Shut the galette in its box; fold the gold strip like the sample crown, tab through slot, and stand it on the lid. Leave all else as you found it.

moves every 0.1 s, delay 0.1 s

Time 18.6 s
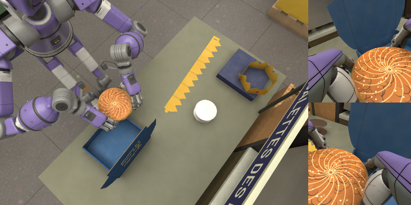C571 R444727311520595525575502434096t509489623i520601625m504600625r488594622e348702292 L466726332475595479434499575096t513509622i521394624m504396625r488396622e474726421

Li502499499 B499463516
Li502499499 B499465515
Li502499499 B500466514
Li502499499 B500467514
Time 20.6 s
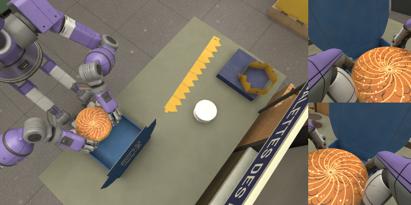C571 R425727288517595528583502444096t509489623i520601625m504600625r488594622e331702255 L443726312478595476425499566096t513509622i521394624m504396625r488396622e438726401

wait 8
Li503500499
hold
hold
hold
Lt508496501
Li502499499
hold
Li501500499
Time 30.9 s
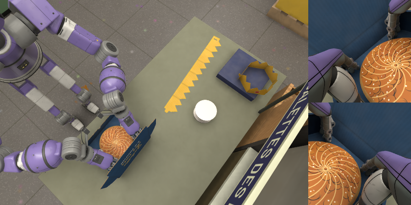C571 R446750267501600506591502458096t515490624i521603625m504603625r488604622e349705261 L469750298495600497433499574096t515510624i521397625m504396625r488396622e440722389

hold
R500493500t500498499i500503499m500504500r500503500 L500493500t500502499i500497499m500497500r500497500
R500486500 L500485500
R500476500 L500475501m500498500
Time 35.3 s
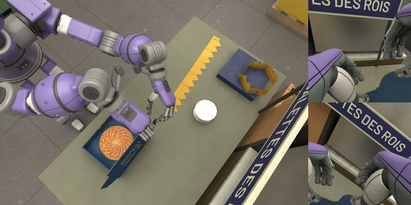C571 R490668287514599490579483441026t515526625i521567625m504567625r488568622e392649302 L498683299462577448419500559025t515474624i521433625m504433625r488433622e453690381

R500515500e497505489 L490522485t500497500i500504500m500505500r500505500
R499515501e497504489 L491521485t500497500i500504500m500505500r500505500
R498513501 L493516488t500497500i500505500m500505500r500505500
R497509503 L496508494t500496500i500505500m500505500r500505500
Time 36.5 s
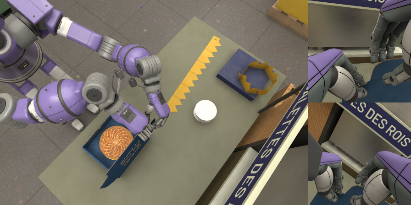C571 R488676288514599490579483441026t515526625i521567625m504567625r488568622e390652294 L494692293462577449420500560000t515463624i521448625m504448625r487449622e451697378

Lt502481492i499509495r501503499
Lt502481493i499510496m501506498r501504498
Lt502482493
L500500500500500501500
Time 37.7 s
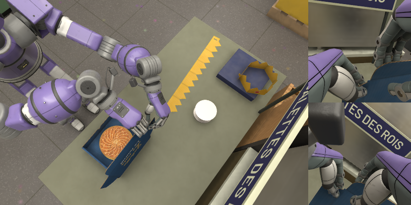C571 R484677291524595481576469443027t515526625i521568626m504569625r488569622e385652287 L494692293461576448420500560000t516462624i521450625m505450625r488451622e450697378

R484520513489500486500m500498500
R488525509489500486500r500498499
R492528506489500486500i500497500m500497500e498516492
R497529502489500486500e501517496 Le500501499
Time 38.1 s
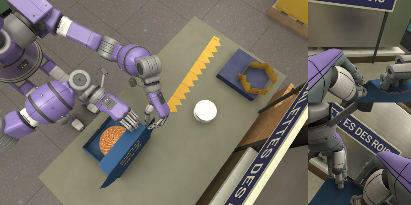C571 R478684295544584466567445450027t515526625i521568626m504569625r488568621e380656278 L494692293461576448420500560000t516462624i521450625m505450625r488451622e450697379

R502529499489500486500r500500501e503520499
R506528495489500485500e506523502
R509528493489500485500m501498500
R509524493490500488500i500501500
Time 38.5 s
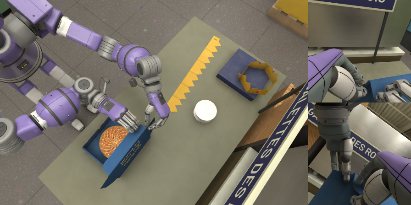C571 R479694294560566455552425460026t515526625i521567626m504567625r488568622e381663277 L494692293461576448420500560000t516462624i521450625m505450625r488451622e450697378

R508516495492500490500m500500499 L500504499501500500500
R498508496i500500499m500501500
R485497497501501502500
R471488494504501507500e482482481
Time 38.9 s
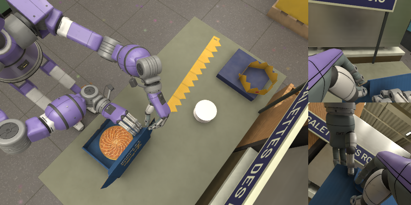C571 R480698293567554450543416467026t515526625i521567625m504567625r488567622e383671278 L494692293462577448420500560000t516462624i521450625m505450625r488451622e450697378

R463482489506500509500e473475475
R464482488506500508500m499501500
R473486490505501506500
R484492494503501504500 L500504500
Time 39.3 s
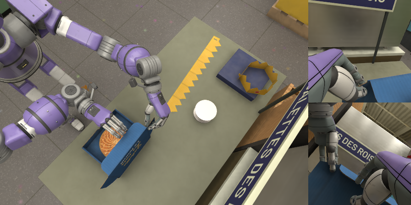C571 R466692289561565454552424461026t515526625i521567625m504567625r488567622e373663269 L494692293462577449420500560000t516462624i521450625m505450625r488451622e450697378

hold
R499500499500500501500 Lt500481492i499509496
hold
R501500499
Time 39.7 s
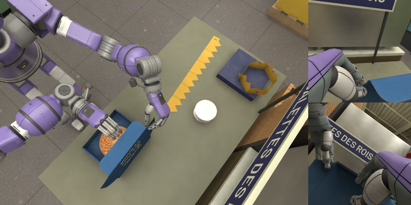C571 R463691288559567455553426460026t515526625i521567625m504568625r488567622e370661266 L494692293461577449420500560000t516462624i521450625m505450625r488451622e450697378

hold
L500500500500500500500
hold
R500500500
hold
R499500499t500498500i500502501m500502500r500502499 L500501500t500486495i499507497m500504498
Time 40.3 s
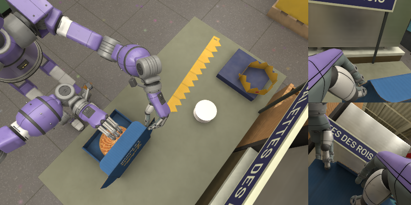C571 R463691288559567455554426460026t515526625i521567625m504568625r488567622e370661266 L494692293462577448420500560000t516461624i522449625m505450625r488451622e450697379

R496499494503499501500 L500502500t500495498i500502499m500501499r500501500
R491499486507498502500i500501500r500502500 L500503500t500501500i500499500m500499500r500499500
R484498476512497503500 L500503499501500501500t500501500i500499500m500499500r500498500
R478498468516496504500e454496474 L500502499t500501500i500498500m500498500r500498500
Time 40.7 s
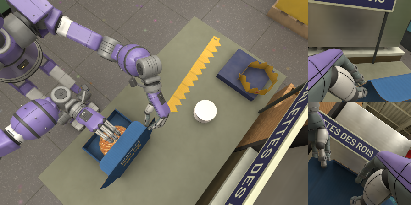C571 R461691285559571460556429456030t515524625i521569625m504570625r488570622e366661264 L494693293462577448420500560000t516463624i522448625m505449625r488450622e450697379

R475497463518495504500e446495474 L500500499t499502500i500497500m500497500r500497500
R474496462518495504500e445497478 L499498500t499505500i500493500m500492500r500493500
R474497464518495505500e447499484 Lt499511500i500487500m500486500r500489499e501499500
R474497463518495505500e449498489 L501499501t499511500i500487500m500486500r500485500
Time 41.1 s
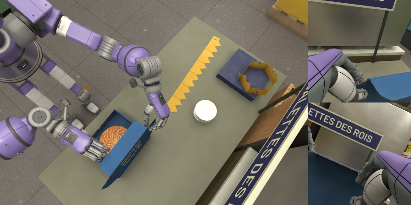C571 R450690271556581483563446444030t515524625i521569625m504569625r487570622e346660254 L494692293461577449420499560009t516467624i522443625m505443625r488444622e450696378

R475497463519495505500e452499492 L503503503t500507500r500488500
R475497463518495505500e458499496 L505506506i499496500m499496500
R476496463518495504500e463499498 L507509510
R478500464519495505500e473500500 L508514512
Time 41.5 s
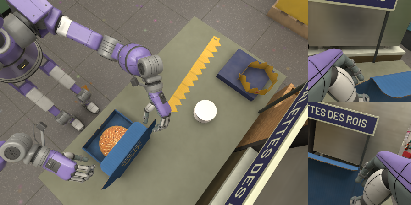C571 R440689256550586509570466438030t515524625i521569625m504569625r487570622e326659250 L495694294461577449420499560029t515476624i521432625m504431625r488431622e450697379

R490498464519495504500e491500500 L508508509
R504501464518495504500e510502500 L505509506
R522499465517495504500 L503502503
R533501467517495504500
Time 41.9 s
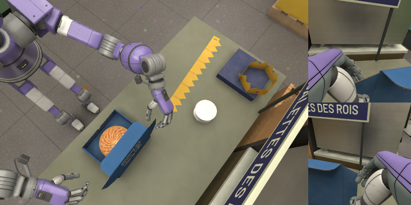C571 R437688242543583535576487436030t515524625i521569625m504570625r487570622e322660250 L498698298461577449420499560030t515476624i521431625m504431625r488430622e451698382

R532501476513496503500
R523502483509498501500
R512500490505499500500
L500500500
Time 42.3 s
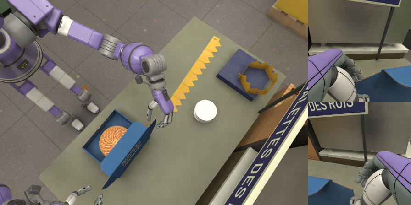C571 R449688234538577551580501440030t515524625i521569625m504570625r487570622e341663252 L498698298461577449420499560030t515476624i521431625m504431625r488430622e451699382

R501500499
hold
hold
R502505503t500503500i500499500m500498500r500497500 Lt500498500i500501500m500502500r500502500
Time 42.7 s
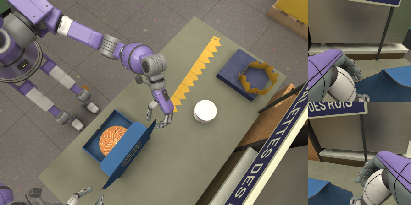C571 R449688233538577551580501440030t515524625i521569625m504570625r487570622e343664252 L498698298461577449420499560030t515476624i521431625m504431625r488430622e451699382

R505510506t500506500i500496500m500495500r500495500 L499501500t500495500i500504500m500505500r500505500
R509518511t500506500r500495500 L499502499
R512523515500499501500t500505500i500496500m500495500r500494500 L499503499500499500500t500496500i500504500m500505500r500505500
R511522514t500505500i500496500m500495500r500494500 Lt500497500i500504500m500505500r500505500
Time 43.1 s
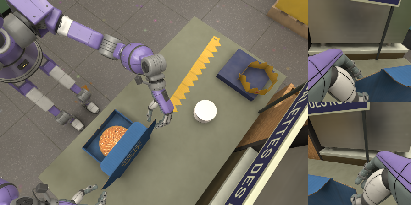C571 R452693236538577551580501440020t515530625i521565625m504565625r488565622e344665252 L498698298461577449420499560021t515472624i521435625m504435625r488435622e450699382

R508516510t500505500i500496500m500495500r500494500e504503501 L499501500t500497500i500504500m500505500r500505500
R504508505t500505500i500496500m500495500r500494500 Lt500497500i500504500m500505500r500505500
Rt500505500i500495500m500495500r500494500 Lt500496500i500504500m500505500r500505500
Rt500505500i500495500m500495500r500494500 Li500504500m500505500r500505500
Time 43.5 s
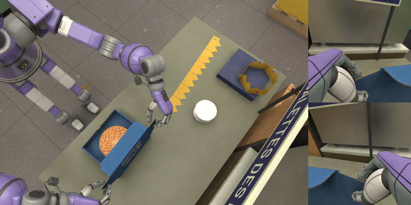C571 R454699240537577552580501440009t515536625i521561625m504559625r487557622e346667253 L497699298461577449420499559012t515468624i521440625m504442625r488441622e450700382

Rt500505500i500495500m500495500r500495500 Lt500496500i500504500m500505500r500505500
Rt500505500i500495500m500495500 Lt499496500i500504500m500505500r500505500
Rt500502500i500495500m500498500 Lt499496500i500504500m500504500
Rt500503499i500498500r500498499 Lt500496500i500505500m500500499
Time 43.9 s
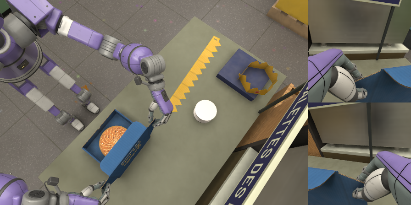C571 R454699240537577552580501440000t515539625i521554626m503554626r487551622e346667253 L497699298461577449420499559002t515463624i521445625m504447626r488448622e450700382

R500500500501501500500t501512496i500496498m501497498r500497500 L500500500500499500500t500496500i500504500
R500500501501505500500t502520492i499492496m501494497r500498500 L499500500500496500500t501493497i500503498m500504498r500504500
R499500502500509500500t503525489i499489495m501492496 L498501501500491500500t502485494i499508496m501507498
R497500502499514500500i499489495r501496498 L496501502501486500500t503479491i499512494m501509497
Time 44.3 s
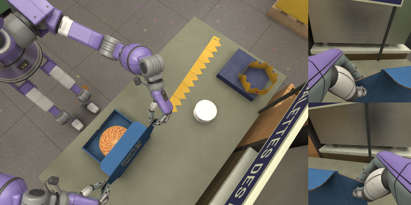C571 R455699240540577550577502437000t515541625i521553625m504554626r487550622e345667253 L497699298464577447417499556000t515461624i521447625m504448625r488450622e450701383

R496500503499517500500t502523490i499488495r501495498 L495500502501483500500i499511495r500504498
R496500504500519500500 L495500502500481500500
R496500505501520500500e493478502 L494500502500481500500t502480491
R496500506501520500500e497480503 L493500502500481500500r501503499
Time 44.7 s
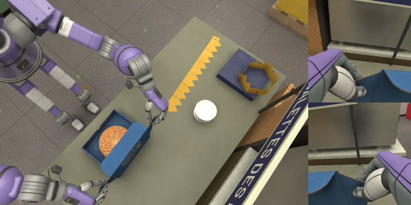C571 R453699241550577539560501420000t515542625i520553625m504554626r487550622e340660252 L496699298478577440406499534000t515460624i520449624m504448626r487452622e448706385

R496500506500520501500e500483504 L493501502500480500500
R496500506500520500500 L493501502500480501500
R497500506501520500500 L492501501500481501500m501509496r501505498
R498500506501520500500 L492500500500481500500
